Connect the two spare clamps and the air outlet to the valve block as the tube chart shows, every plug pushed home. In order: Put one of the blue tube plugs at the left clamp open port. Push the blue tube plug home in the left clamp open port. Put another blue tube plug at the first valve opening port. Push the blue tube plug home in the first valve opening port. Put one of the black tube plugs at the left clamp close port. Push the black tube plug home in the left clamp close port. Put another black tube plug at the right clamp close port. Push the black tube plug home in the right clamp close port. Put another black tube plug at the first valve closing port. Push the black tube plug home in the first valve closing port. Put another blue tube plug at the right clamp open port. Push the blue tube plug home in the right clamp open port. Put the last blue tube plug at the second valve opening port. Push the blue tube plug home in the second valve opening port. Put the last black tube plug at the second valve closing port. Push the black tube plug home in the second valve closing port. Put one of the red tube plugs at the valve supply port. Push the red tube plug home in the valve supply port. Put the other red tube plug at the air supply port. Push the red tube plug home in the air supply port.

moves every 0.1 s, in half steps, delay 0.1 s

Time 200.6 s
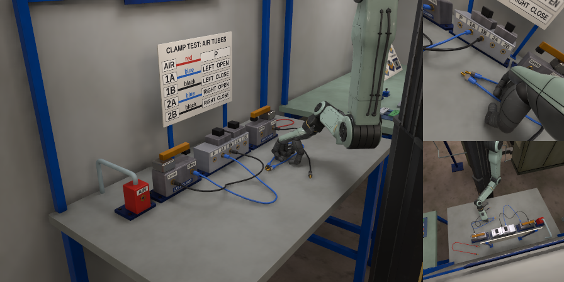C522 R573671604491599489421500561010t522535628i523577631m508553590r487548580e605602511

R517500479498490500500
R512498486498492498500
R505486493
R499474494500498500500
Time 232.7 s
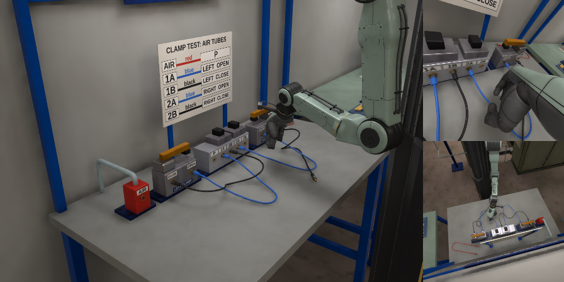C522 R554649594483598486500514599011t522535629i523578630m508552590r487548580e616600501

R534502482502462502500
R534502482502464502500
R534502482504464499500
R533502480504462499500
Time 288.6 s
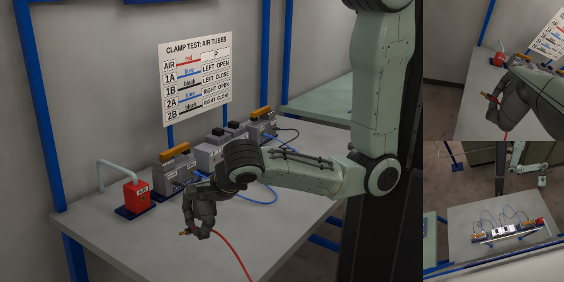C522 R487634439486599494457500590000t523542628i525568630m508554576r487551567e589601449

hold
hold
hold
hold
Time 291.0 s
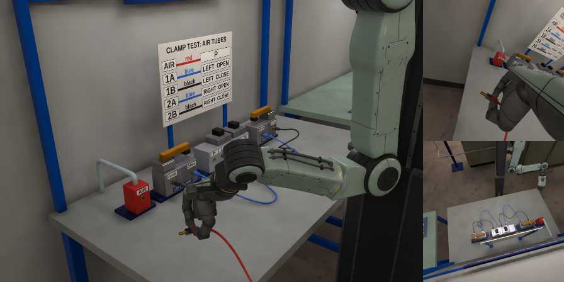C522 R487634439486599494457500590000t523542628i525568630m508554576r487551567e589601449

Rt502515492
hold
hold
hold
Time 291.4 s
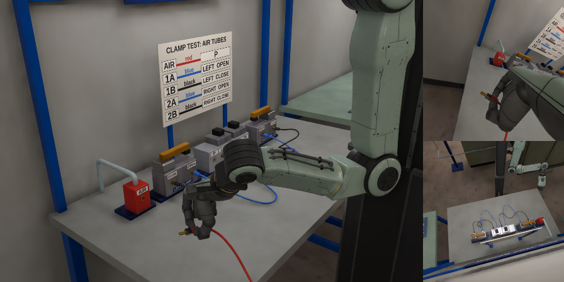C522 R487634439486599494457500590000t523542628i525568630m508554576r487551567e589601449

hold
hold
hold
hold
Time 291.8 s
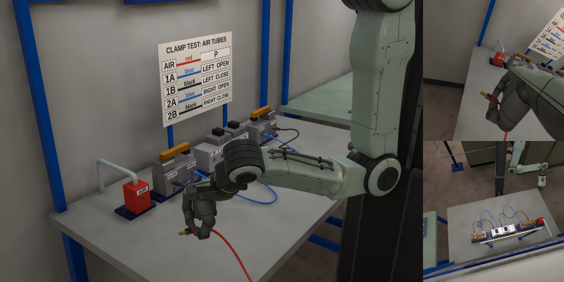C522 R487634439486599494457500590000t523542628i525568630m508554576r487551567e589601449

hold
hold
hold
hold
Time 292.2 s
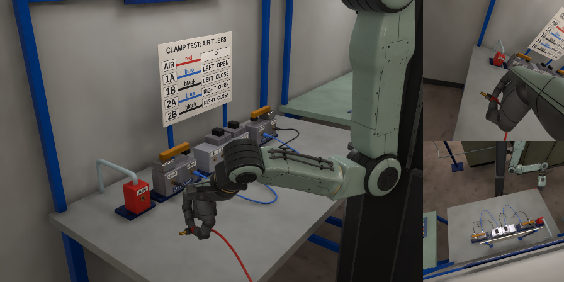C522 R487634439486599494457500590000t523542628i525568630m508554576r487551567e589601449

hold
hold
hold
hold
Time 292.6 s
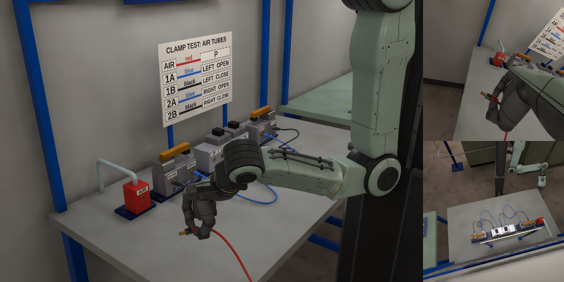C522 R487634439486599494457500590000t523542628i525568630m508554576r487551567e589601449

hold
hold
hold
hold
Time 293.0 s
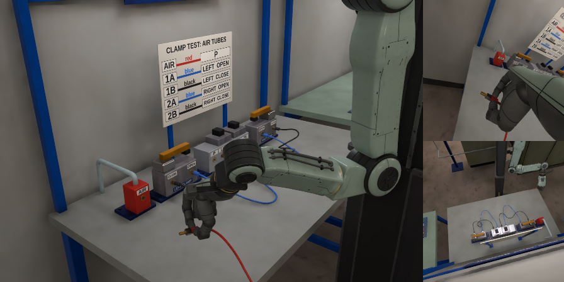C522 R487634439486599494457500590000t523542628i525568630m508554576r487551567e589601449

hold
hold
hold
hold
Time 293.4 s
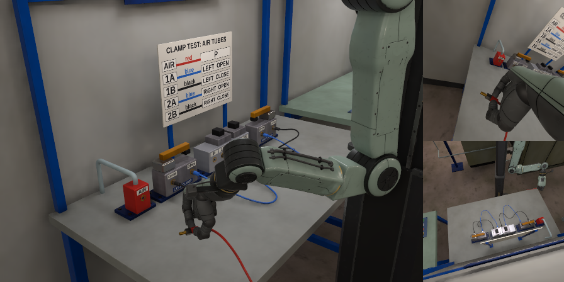C522 R487634439486599494457500590000t523542628i525568630m508554576r487551567e589601449

hold
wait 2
R497486509498504502500
R493470517497506505500
R486454527495510507500
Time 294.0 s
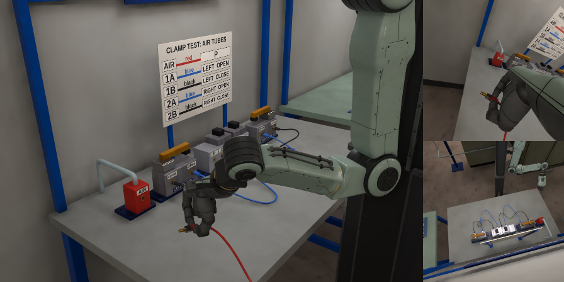C522 R487632440485599493459500591000t523542628i525568630m508554576r487551567e589601448

R483440533494514511500
R482432537492516513500
R480428540492516513500
R481428542494516513500
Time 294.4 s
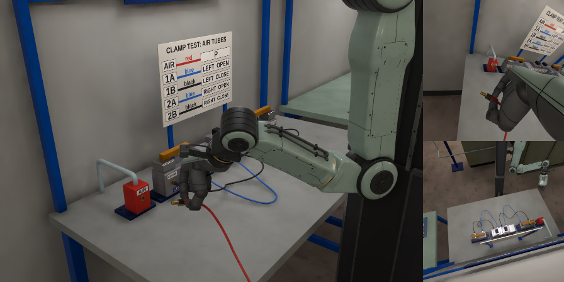C522 R483618448476596489468503595000t523542628i525568630m508554576r487551567e586601446

R479428542494518513500
R479430546496518513500
R478434550496516515500
R479442556496516515500
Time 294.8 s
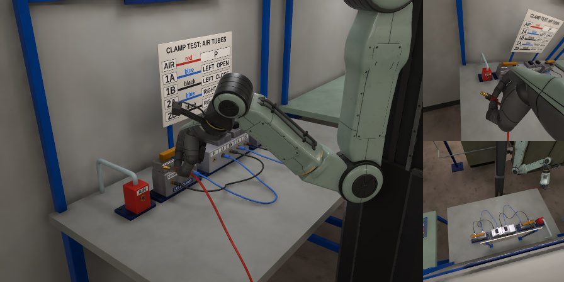C522 R477602458464593488480505598000t523542628i525568630m508554576r487551567e577602444

R478448562496518515500
R477456569496518515500
R478462573498518514500
R478466577499518516500
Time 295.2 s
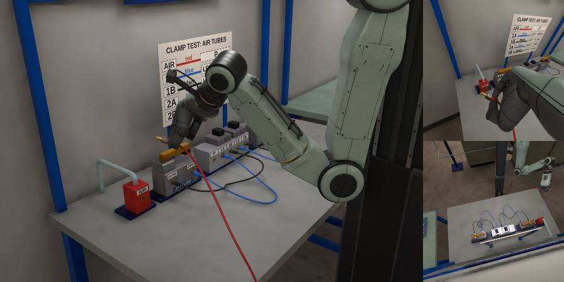C522 R472591472452587490492507599000t523542628i525568630m508554576r487551567e568601444

R478468577499516516500
R480470576501516516500
R478470575501518516500
R478470575500518514500
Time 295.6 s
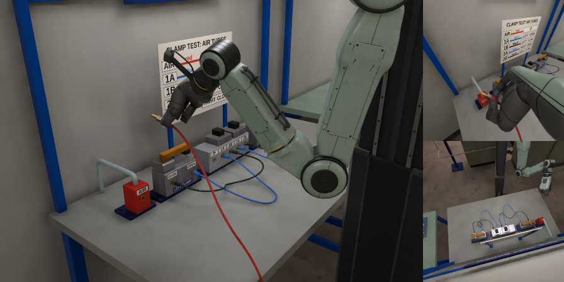C522 R467584490441581495504508600000t523542628i525568630m508554576r487551567e561600447

R478468573501516516500
R481472566500516514500
R483476558502514512500
R487482545504510510500
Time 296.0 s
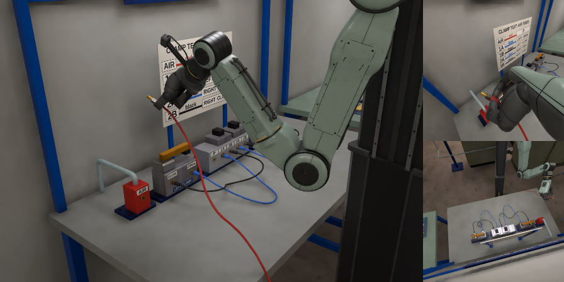C522 R462577506433574503515510598000t523542628i525568630m508554576r487551567e553598452

R491486532501508508500
R496492515
R499498504
R500500500
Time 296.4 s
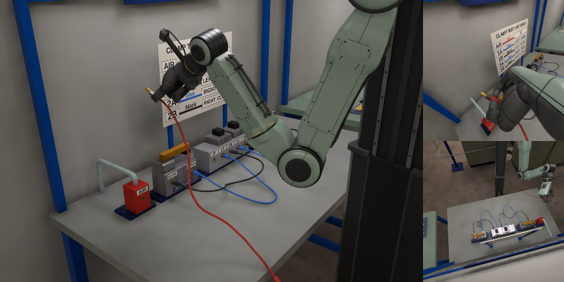C522 R460574512430571506519510598000t523542628i525568630m508554576r487551567e550597455

hold
hold
Rt502514493i503486492
hold
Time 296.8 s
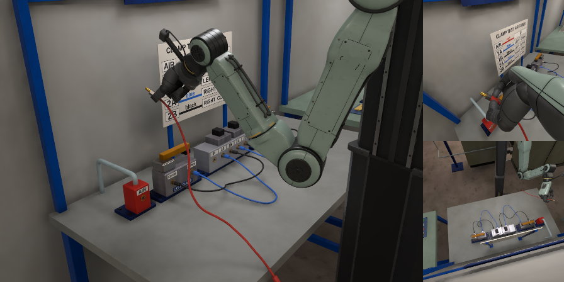C522 R460574512430571506519510598000t523542628i525568630m508554576r487551567e550597455

hold
hold
hold
hold
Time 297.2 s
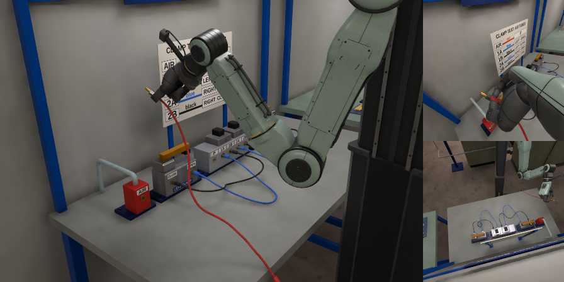C522 R460574512430571506519510598000t522542628i525568630m508554576r487551567e551597455

hold
R494490511500502502500
R488480524500504502500
R480472536500504502500
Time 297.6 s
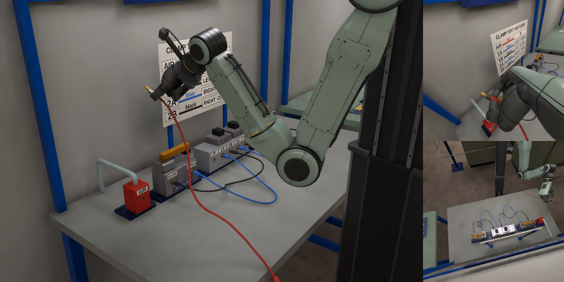C522 R459573513429570507520510598000t522542628i525568630m508554576r487551567e550597455

R475464545500504502500
R472458551502506502500
R472458553503506504500
R475462547501506504500
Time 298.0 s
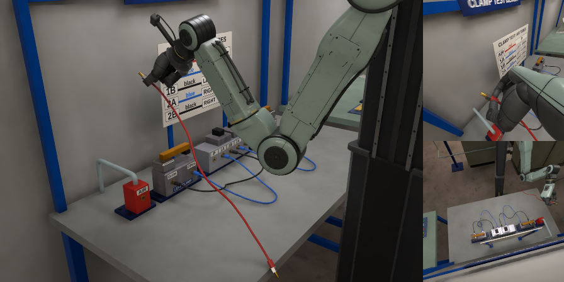C522 R454566522429569510523510597000t522542628i525568630m508554576r487551567e540593462

R484470539500506502500
R510488535
R540508536
R562516542
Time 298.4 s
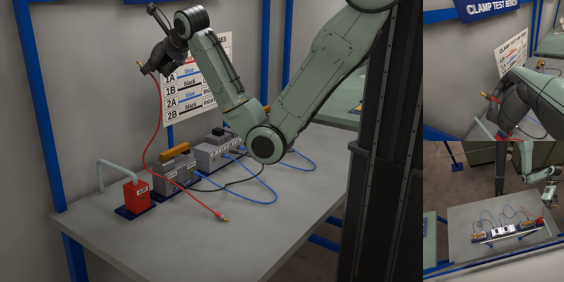C522 R452561533428568512526510596000t522542628i525568630m508554576r487551567e534589468

R573520547500502498500
R573522549499506492500
R571522551498508488500
R569522551498510486500
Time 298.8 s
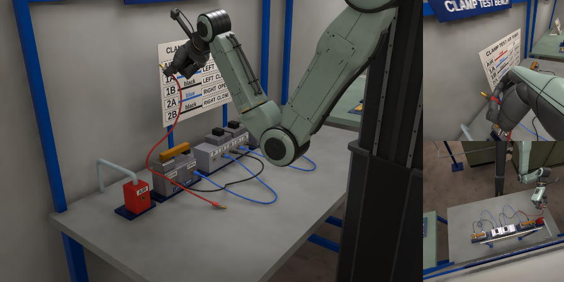C522 R468565543431571514529510595000t522542628i525568630m508554576r487551567e543592471

R569524549498510486500
R571528547498510486500
R571532547498510486500
R566540544496510487500
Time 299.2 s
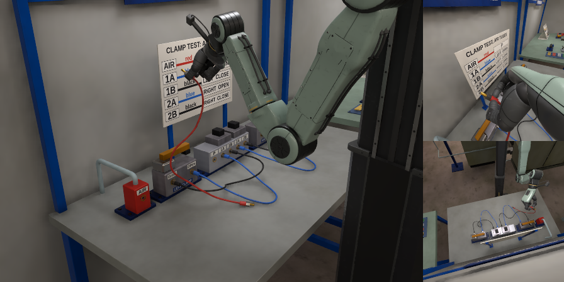C522 R484572555439578517536508593000t522542628i525568630m508554576r487551567e548593474

R561548540496510487500
R559556537497510484500
R557560535497510484500
R554562534496510487500
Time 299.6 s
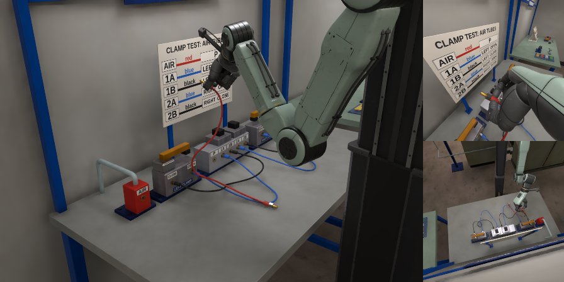C522 R498583564449584518543507590000t522542628i525568630m508554576r487551567e554594474

R556562533496510487500
R555562536496510487500
R554562534496510487500
R554564534496510487500
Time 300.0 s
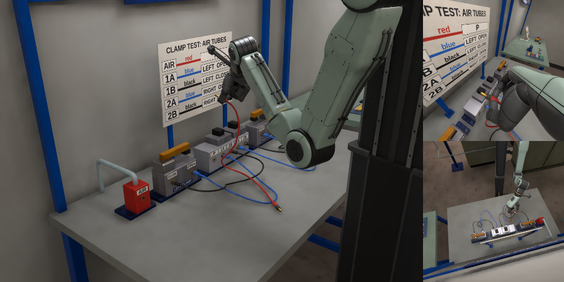C522 R511598572459589518550506586000t522542628i525568630m508554576r487551567e559596473

R552564532496510487500
R545570525496510488500
R535578518496510488500
R519586507496510487500
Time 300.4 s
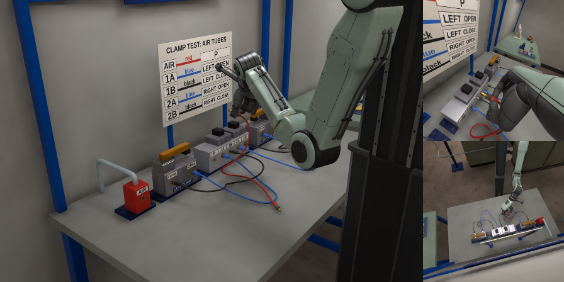C522 R522613578469594516557505582000t522542628i525568630m508554576r487551567e562596472

R505588495496510487500
R493590485494510487500
R487588480494510487500
R486584478494510487500
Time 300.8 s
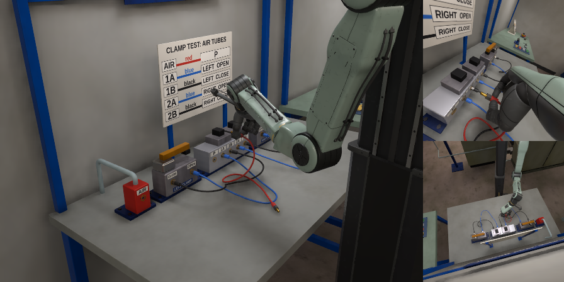C522 R524633577479597514563503577000t522542628i525568630m508554576r487551567e562597470

R486580476494508489500
R486568474497506492500
R488556476497504494500
R492540479497502496500
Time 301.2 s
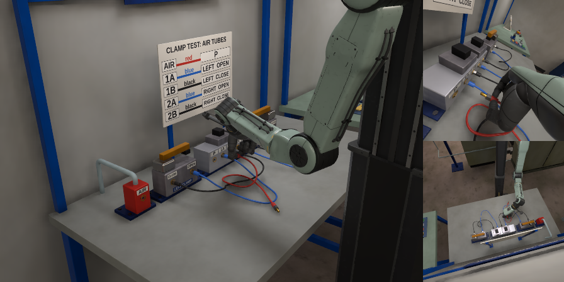C522 R521650571488599511568500574000t522542628i525568630m508554576r487551567e560597469

R493528485
R496514490
hold
hold
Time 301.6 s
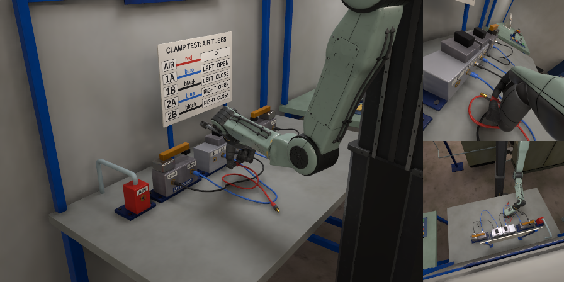C522 R520655568489599510568500573000t522542628i525568630m508554576r487551567e560597468

hold
R488506512
R474510525500502500500
R465510532500504502500
R463510533
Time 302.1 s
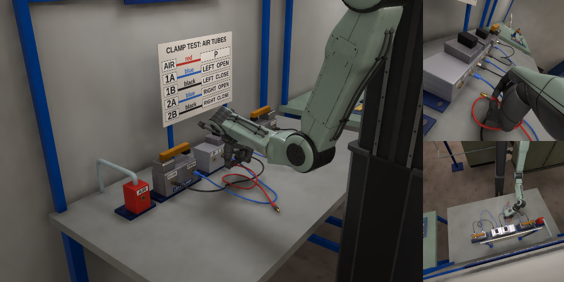C522 R518656570489599510568500573000t522542628i525568630m508554576r487551567e557596471

R468506528
R475502520
R482500515
R487498510
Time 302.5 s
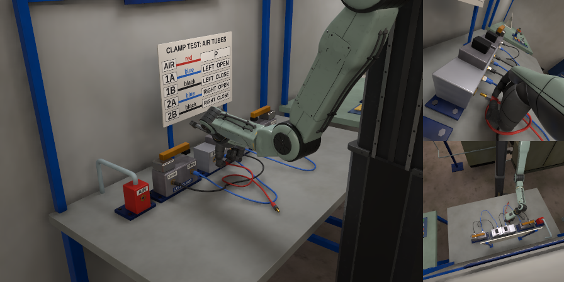C522 R510658577488599510569501572000t522542628i525568630m508554576r487551567e551592478

R489500508
R487500510
R489500508500502500500
R489498508
